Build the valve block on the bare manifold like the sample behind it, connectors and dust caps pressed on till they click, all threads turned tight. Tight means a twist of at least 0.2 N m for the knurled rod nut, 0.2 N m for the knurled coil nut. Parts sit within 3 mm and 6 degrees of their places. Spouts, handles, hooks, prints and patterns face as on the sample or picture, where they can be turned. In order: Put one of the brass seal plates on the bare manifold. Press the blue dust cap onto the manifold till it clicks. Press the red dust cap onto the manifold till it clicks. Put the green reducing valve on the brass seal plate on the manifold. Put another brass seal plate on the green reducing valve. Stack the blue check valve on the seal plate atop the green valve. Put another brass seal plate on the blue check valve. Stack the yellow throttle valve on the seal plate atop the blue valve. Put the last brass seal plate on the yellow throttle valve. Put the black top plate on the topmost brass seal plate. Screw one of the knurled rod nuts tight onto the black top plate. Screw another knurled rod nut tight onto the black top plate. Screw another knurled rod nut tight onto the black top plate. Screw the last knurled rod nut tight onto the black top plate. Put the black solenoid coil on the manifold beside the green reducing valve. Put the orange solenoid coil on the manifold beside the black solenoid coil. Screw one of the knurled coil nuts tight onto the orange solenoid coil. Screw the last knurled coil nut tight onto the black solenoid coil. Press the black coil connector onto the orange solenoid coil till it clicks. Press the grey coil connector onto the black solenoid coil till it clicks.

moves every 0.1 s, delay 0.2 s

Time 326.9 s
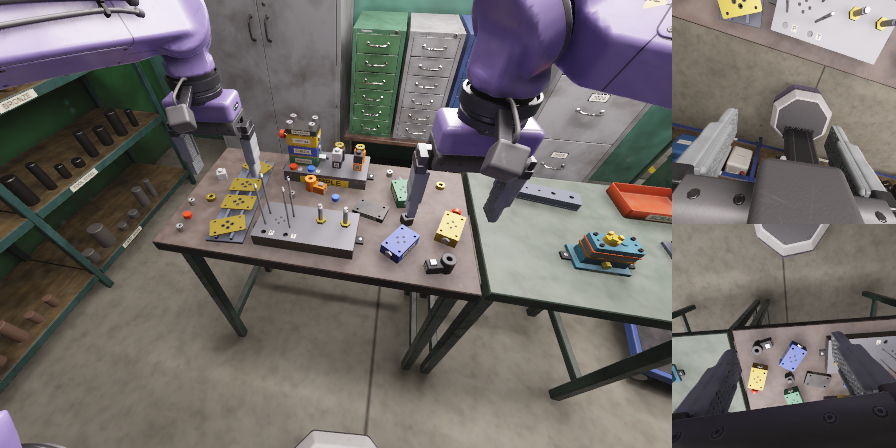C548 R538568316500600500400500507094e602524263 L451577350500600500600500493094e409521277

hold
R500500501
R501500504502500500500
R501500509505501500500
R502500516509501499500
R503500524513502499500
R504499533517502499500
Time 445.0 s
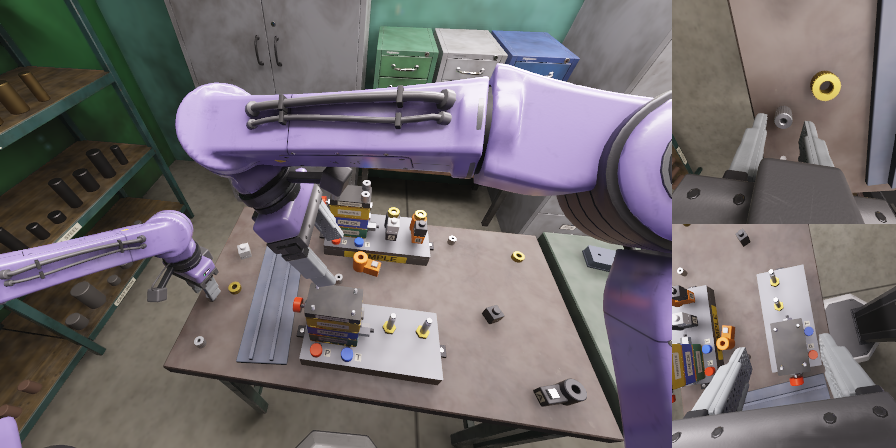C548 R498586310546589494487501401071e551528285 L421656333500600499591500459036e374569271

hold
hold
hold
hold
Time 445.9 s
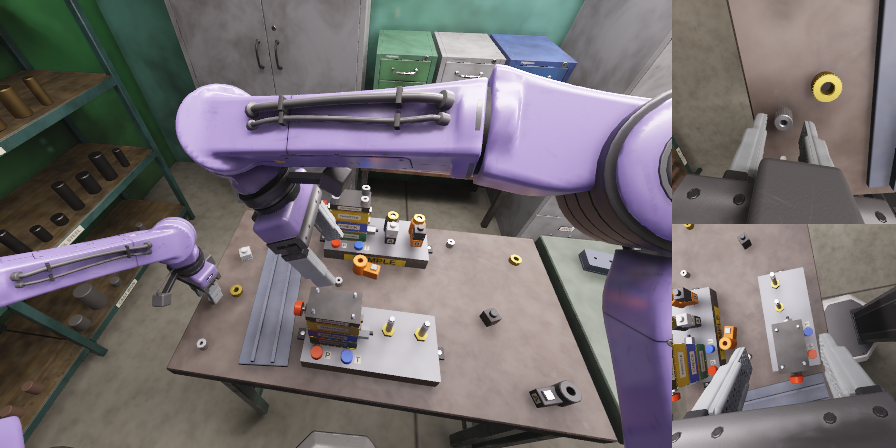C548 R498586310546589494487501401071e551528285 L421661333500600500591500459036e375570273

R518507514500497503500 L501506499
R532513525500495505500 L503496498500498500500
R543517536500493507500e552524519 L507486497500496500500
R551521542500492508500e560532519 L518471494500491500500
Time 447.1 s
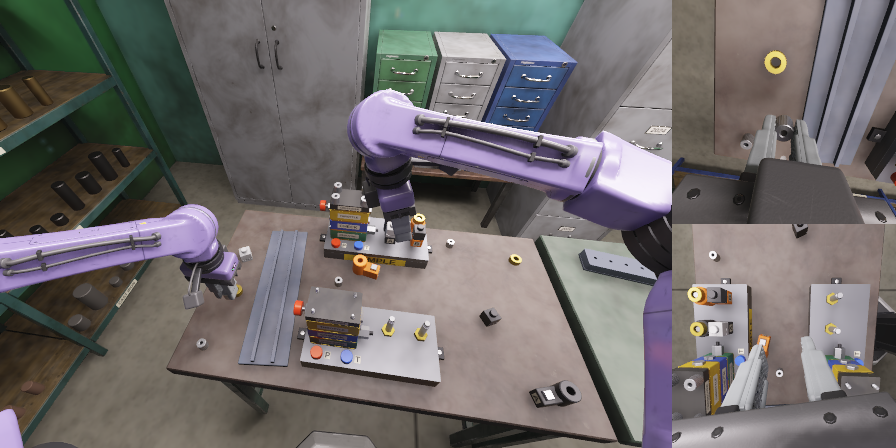C548 R532601338528596502507500400036e589552294 L440643325500600501600500493019e377562276

R553533541500491508500 L546461480500475500500e524468515
R551535540499491507500 L546463480500476500500
R550538539499492507500 L546465480499476499500
R548541538499492507500e505536498 L546467481499476499500
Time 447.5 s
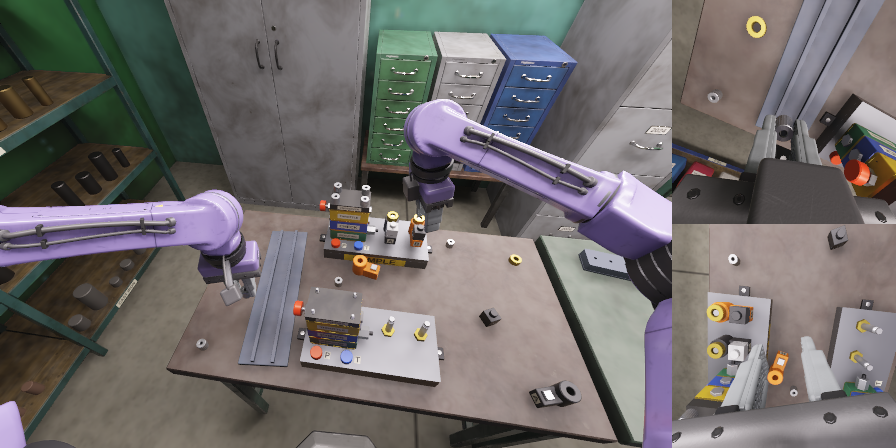C548 R550611352519598503517499401036e599566292 L455629319500600501598500521019e384552281

R547544537499492507500e501535498 L546470480499475499500
R544548535499492507500 L546474481500475500500
R541552532499493506500 L546479481500476500500e540468508
R537556529499494506500 L543488482500477500500e540474508
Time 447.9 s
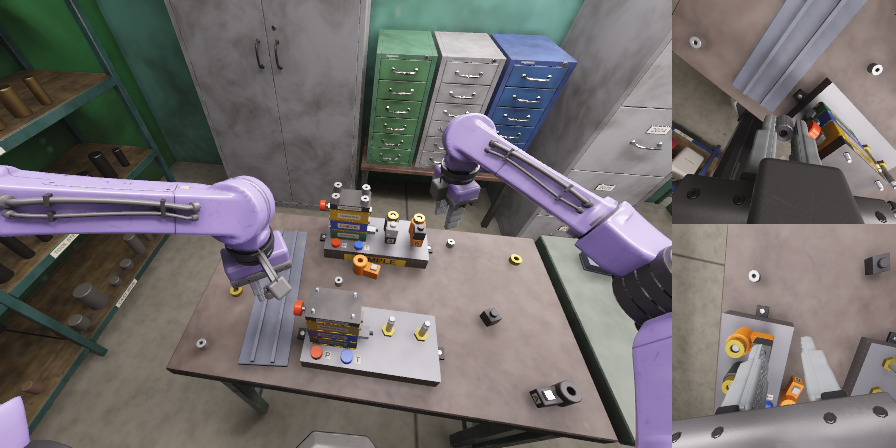C548 R566623364510599502526499403036e602578291 L470618313500600500589500546019e395539285

R532559526499494505500 L539497483500480499500e538481508
R525557521500495504500 L529506488500485499500e530488508
R518553516500496503500 L519510492500490499500e521495507
R511541511 L510509496
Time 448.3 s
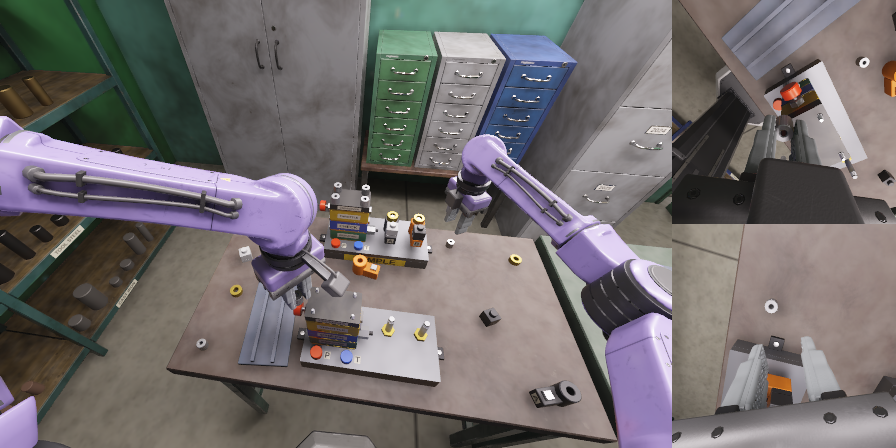C548 R578641374503600500533499406036e597586293 L484614307499600500574500568019e408530287

R505530507
R501516504
hold
hold
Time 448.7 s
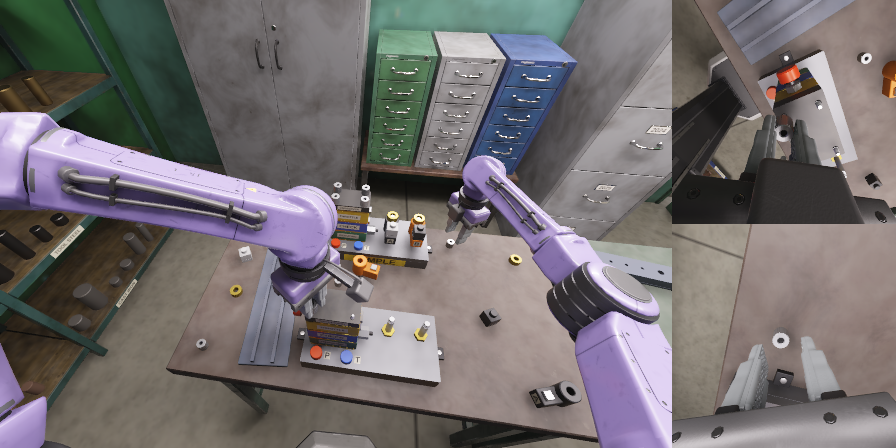C548 R584656378501600499536499407036e590591295 L489616305500600500568500574019e413529289

L500500500
hold
hold
hold
R500500500 L500500500500484500500e508488492
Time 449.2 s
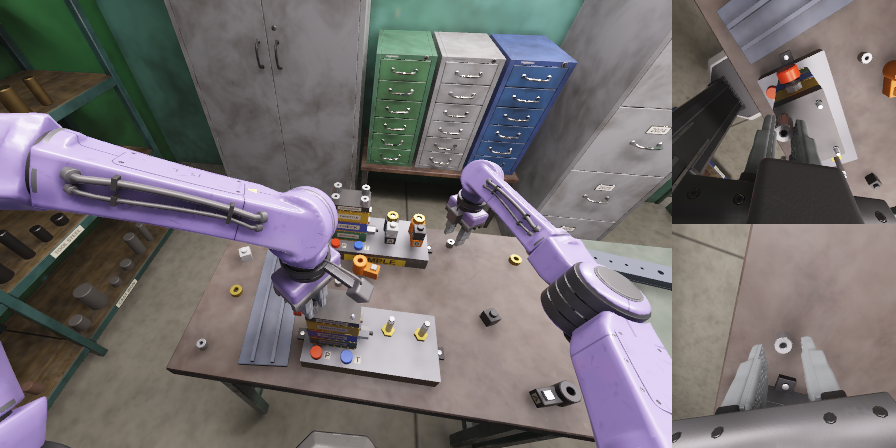C548 R584658379501600500536499407036e589592296 L489617305500600500568500574019e413529289

L500500500500469500500e519472480
L500500500500456500500e531459468
L500499500500452500500e540455460
L500499500500451500500e546458456
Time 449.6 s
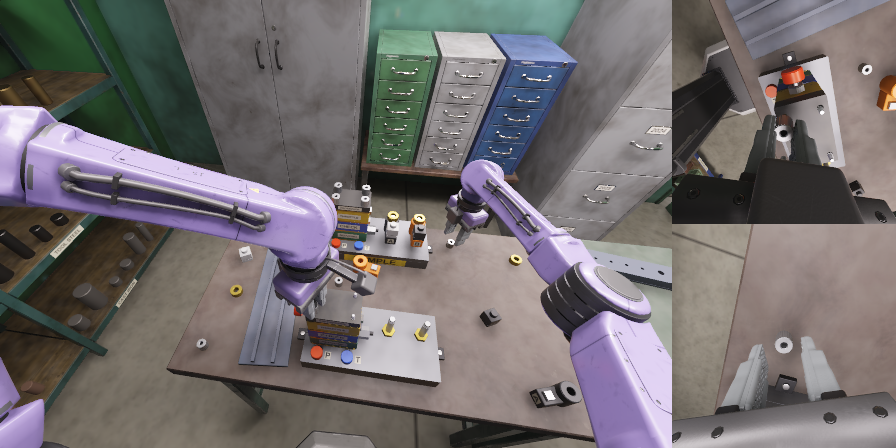C548 R584658379501600500536499407036e589592296 L489617305500600500552500585019e416526287

L499499501500453500500e547465456
L499501502501466500500
L499503502501480500500e526488480
L500505501
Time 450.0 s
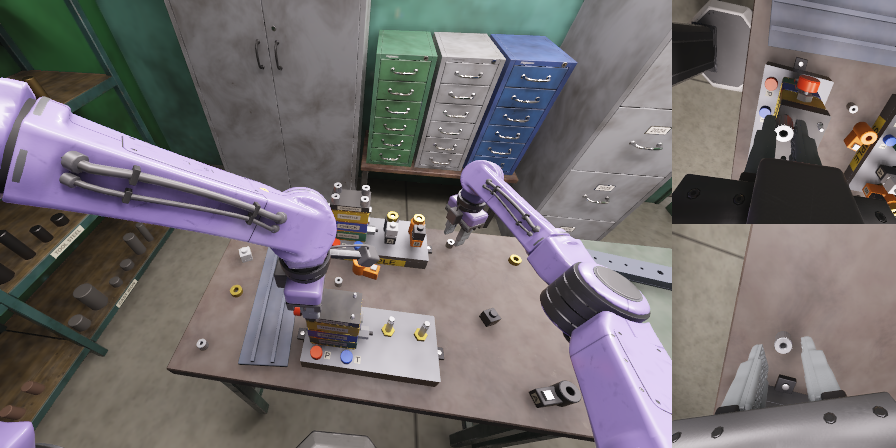C548 R584659379501600500536500407036e589592296 L489617305500600499501501600019e429512275

L499506501500498500500
L500506500
L500506500500504500500
L500504500500522500500
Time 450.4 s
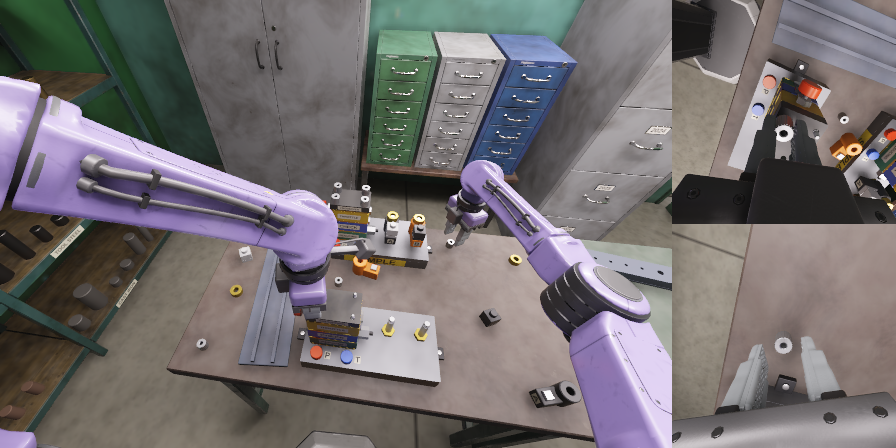C548 R584659379501600500536499407036e589592296 L489618306500600500490500599019e436509270

L499503500500543500500
L499503500500560500500e473517525
L499503500500568500500
L499503500500571500500e468525530
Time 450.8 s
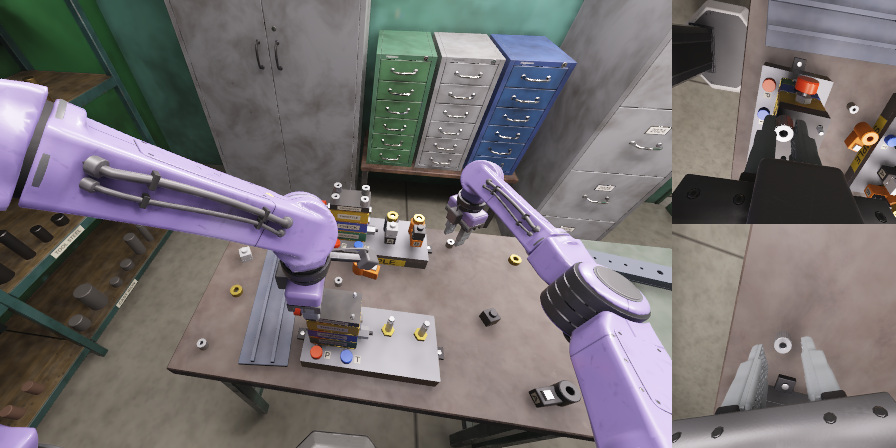C548 R584658379501600500536500407036e589592296 L489619306500600500517500599019e434510272

L499503500500571500500
L499503500500571500500e471529529
L499503500500571500500
L499503500500572500500e475532526
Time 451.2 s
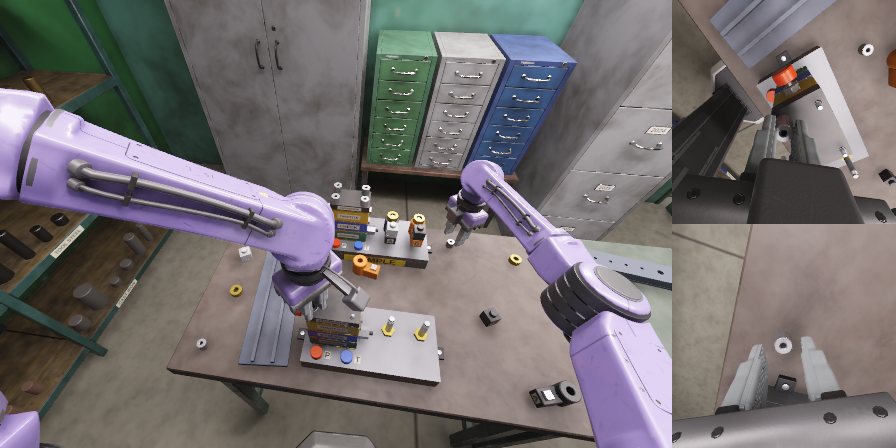C548 R584658379501600500536500407036e589592296 L489619306500600500581500559019e425517280

L500503500499572500500
L500503500499571500500e480533522
L500503500500571500500
L500503500500571500500e483533519
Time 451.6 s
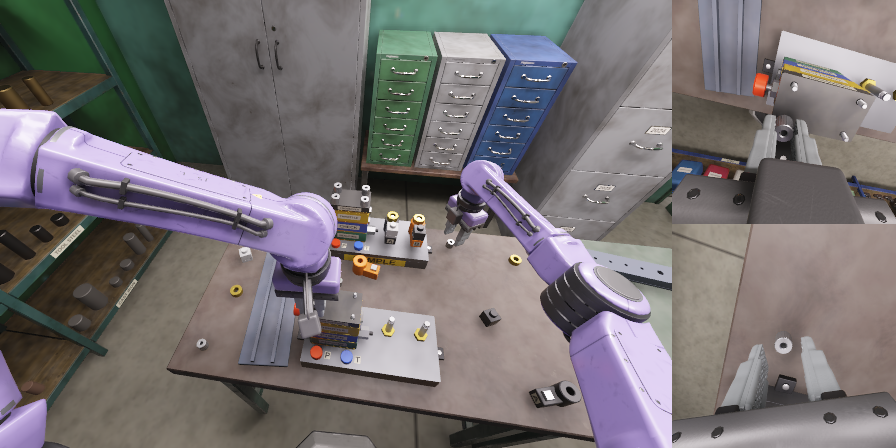C548 R584659379501600500536500407036e589592296 L489619306500600500599500484019e417526288

L500503500500572500500
L500503500500571500500e487532516
L500503500500571500500
L500503500500571500500e490531513
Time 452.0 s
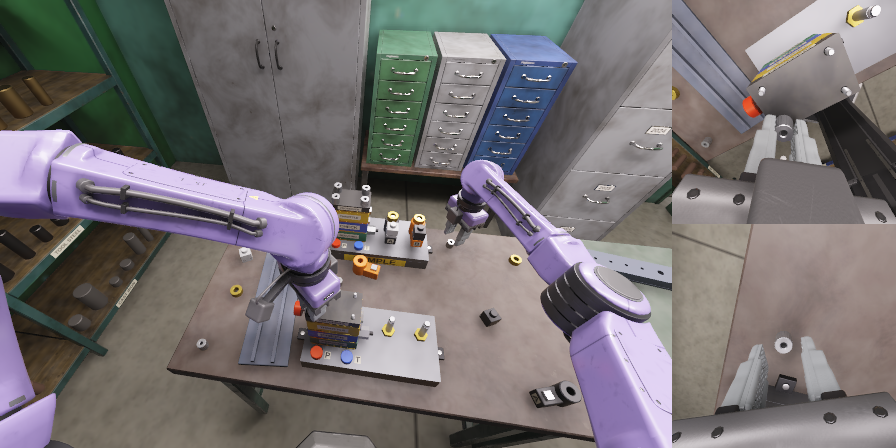C548 R584658379501600500536500407036e589592296 L489619306500600500558500419019e411535294

L500503500500572500500
L500503500500572500500e492531511
L500503500500571500500
L500503500500571500500e493529509
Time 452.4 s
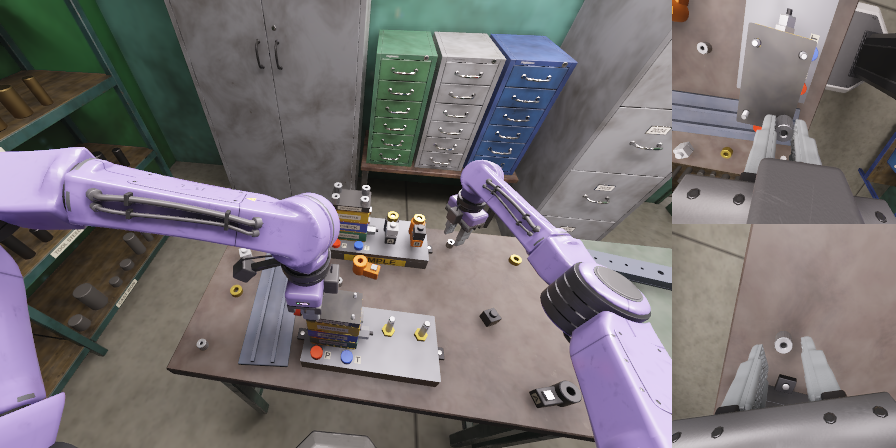C548 R584658379501600500536500407036e589592296 L489619306500600500483500401019e408544298

L500503500500571500500
L500503500500571500500e496529508
L500503500500571500500
L500503500500572500500e497531507
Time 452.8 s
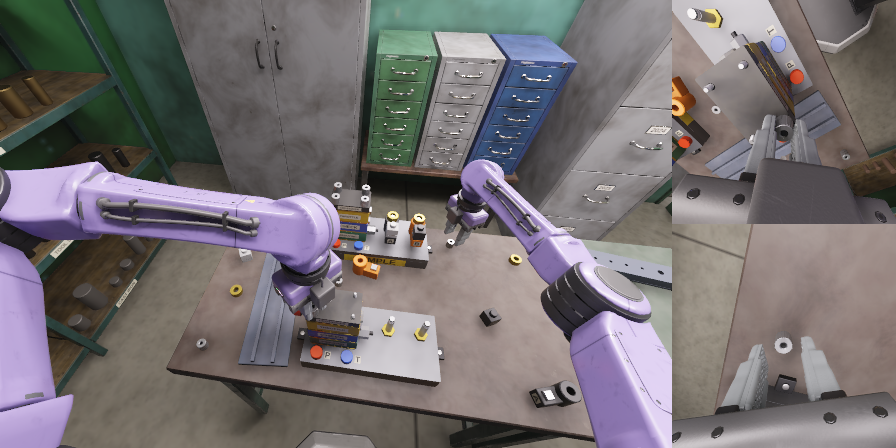C548 R584658379501600500536500407036e589592296 L489619306500600500418500443019e406553300

L500503500500572500500
L499503500500571500500
L499503500500571500500e499529504
L499503500500571500500
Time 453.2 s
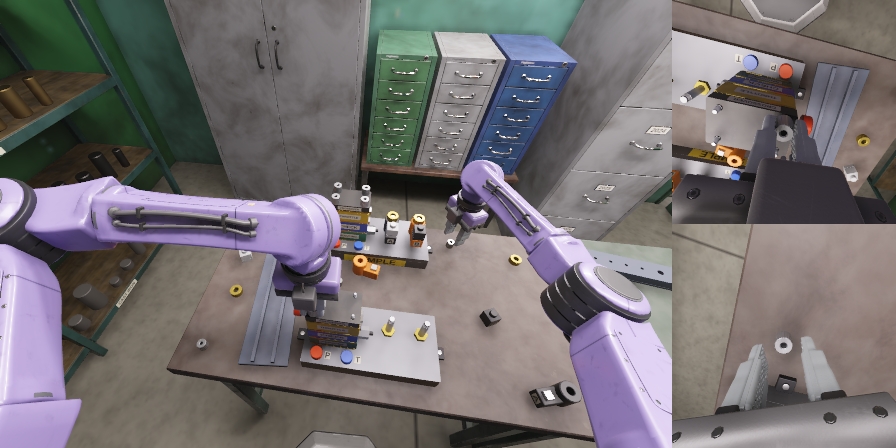C548 R584658379501600500536500407036e589592296 L489619306500600500402500518019e405561302

L499503500500571500500e500529503
L499503500500571500500
Re500501500 L499503500500572500500e503530502
L499503500500572500500e505533502
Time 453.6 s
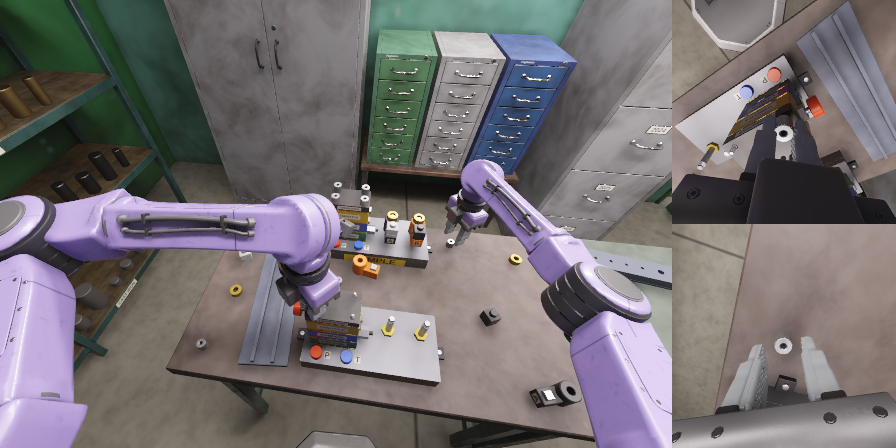C548 R584658379501600500536500407036e589592296 L489619306500600500443500582019e405569304

L499503500500572500500e505537501
L499503500500571500500
L499503500500571500500e506534499
L499502500500570500500e512548497
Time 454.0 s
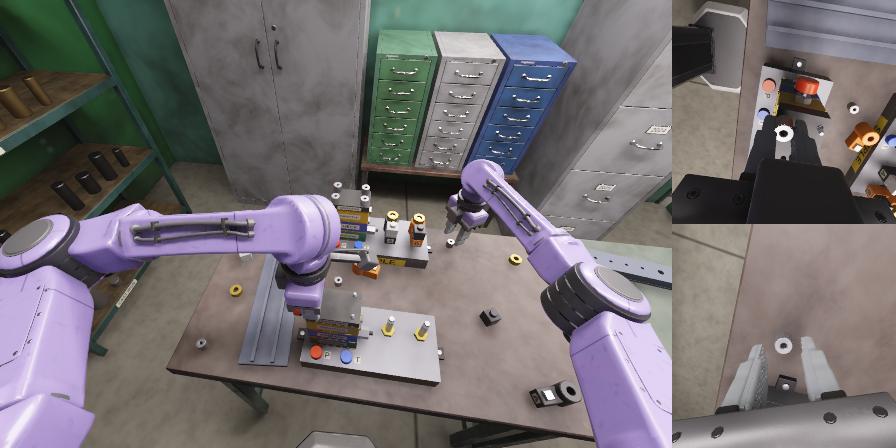C548 R584658379501600500536500407036e589592296 L489619305500600500519500598019e406578304

L499502500500567500500
L500503501500549499500
L500503501500529498500
hold
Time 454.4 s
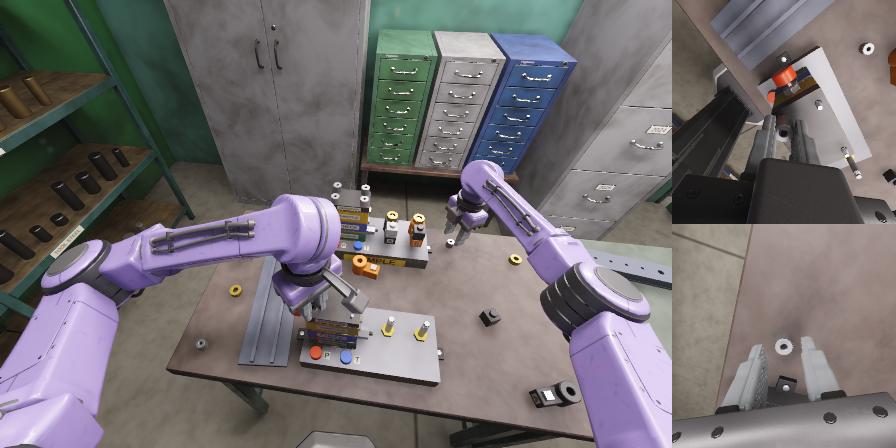C548 R584659379500600500536499407036e588592295 L489619305499600500581501558019e409591304

hold
hold
hold
L500503501500500500510
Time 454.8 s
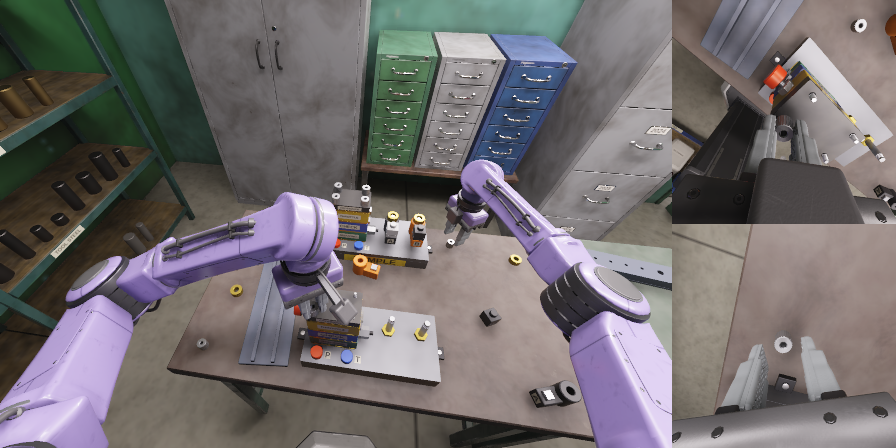C548 R584658379501600500536500407036e589592296 L489619306500600500590500544019e413600303

L500503501500500500507
L500502501
hold
L499499499500490500500
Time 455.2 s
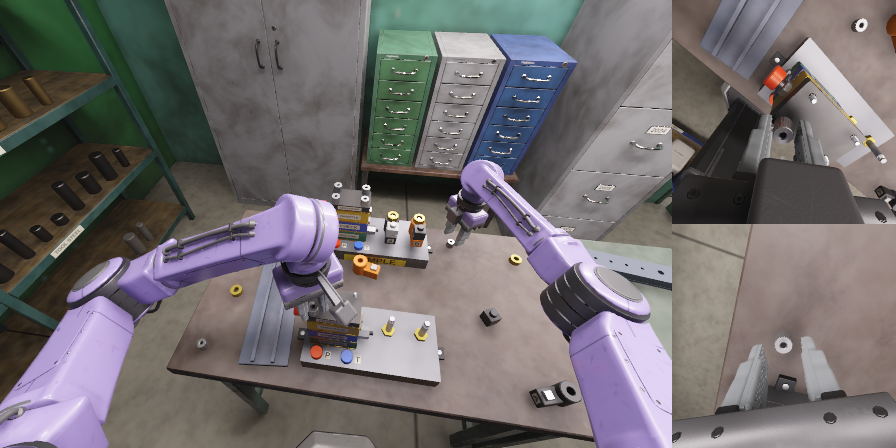C548 R584658379501600500536499407036e589592296 L489620306500600500590500544026e413601303

L499499499500469500500
L499500500500449500500e493486502
L500500500500436500500
L500500500500431500500
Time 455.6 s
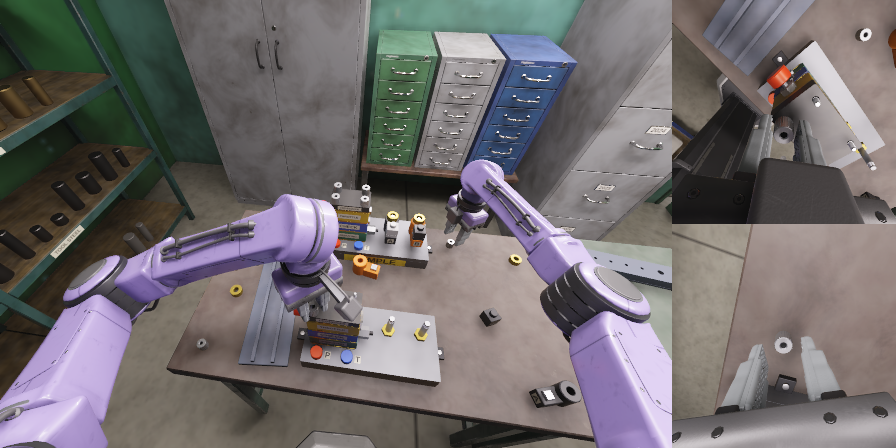C548 R584658379501600500536500407036e589592296 L489620306500600500581500559026e413599303

L500500500500430500500e489475503
L500499500500429500500
L500499500500429500500e491476502
L500499500500429500500
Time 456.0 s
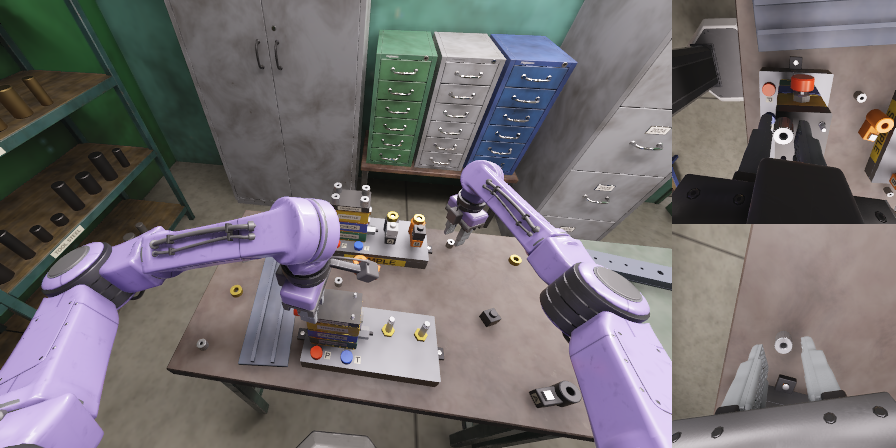C548 R584659379501600500536499407036e589592296 L489620306500600500518500598026e410592304

L500500500500430499500
L500500500500430499500e492473499
L500500500500429500500
L500499500500429500500e496475500
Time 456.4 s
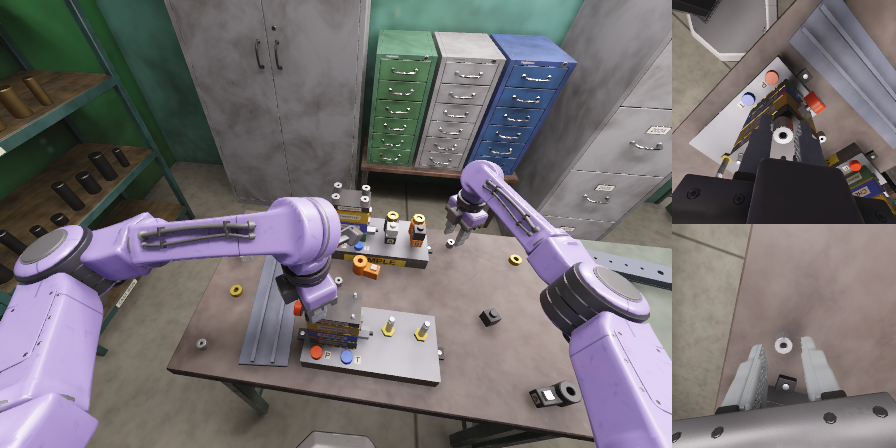C548 R584659379501600500536499407036e589592296 L489620306500600500442500582026e407584304

L500500500500429500500
L500499500500429500500e497475498
L500499500500429500500
L500499500500429500500e498475497
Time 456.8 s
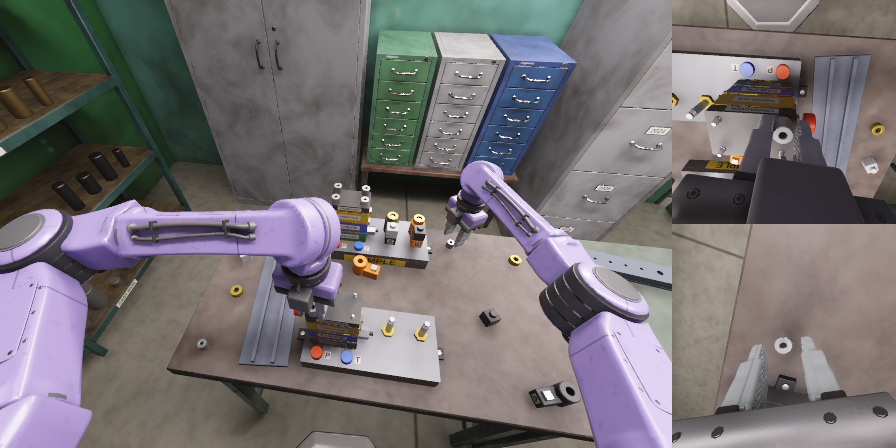C548 R584659379501600500536499407036e589592296 L489620306500600500401500516026e406575304

L500500500500430500500
L500500500500430500500e499476496
L500500500500430500500
L500499500500429500500e500475495
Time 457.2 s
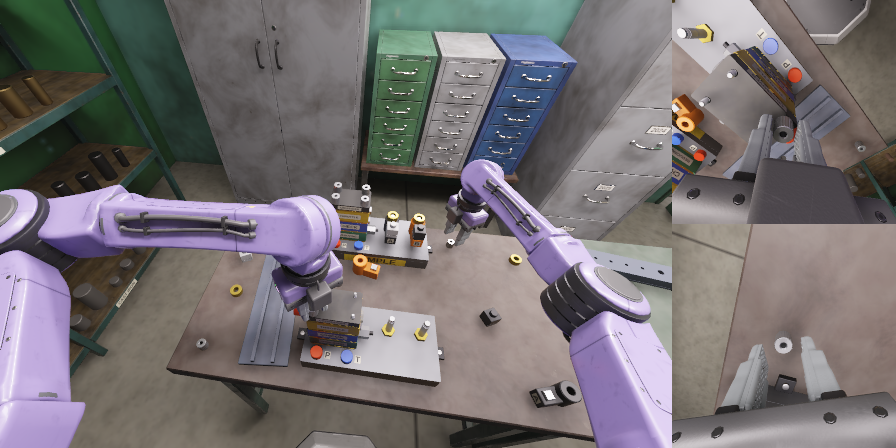C548 R584658379501600500536500407036e589592296 L489620306500600500420500441026e405566303

L500499500500429500500
L500499500500429500500e503477495
L500500500500429500500
L500500500500429500500e503475493
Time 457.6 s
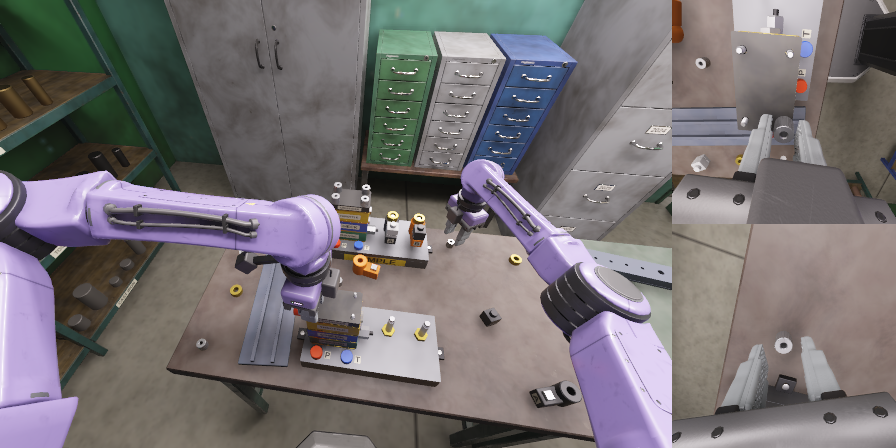C548 R584658379501600500536500407036e589592296 L489620306500600500486500401026e406558302

L499500500500429500500
L500500499500429500500e504476492
L500499499500429499500
L500499499500429499500
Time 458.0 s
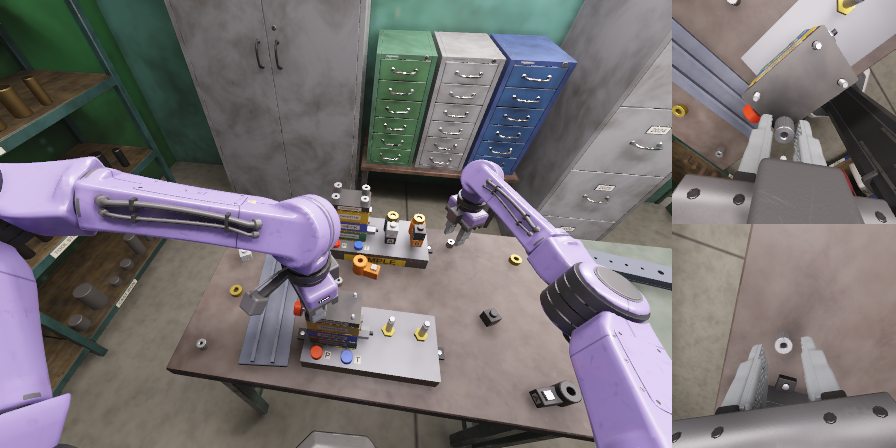C548 R584658379501600500536499407036e589592296 L489620306500600500561500421026e407549299

L500499500500430500500e508473489
L500500500500430500500
L500500500499429500500e510474488
L500500500500429500500
